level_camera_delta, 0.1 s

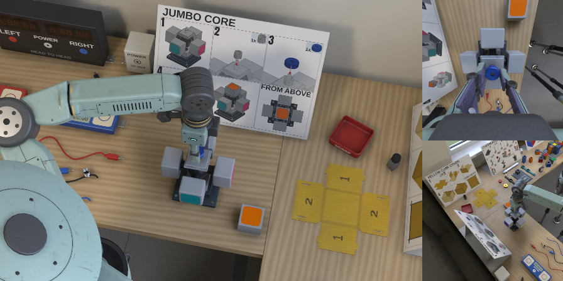R -16 1351 735, 0 100 0, -21 0 -98, 28. Base. Camera 2278, 1 87 49, 100 -1 0

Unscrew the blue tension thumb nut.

R500497500500500500511 B500500500
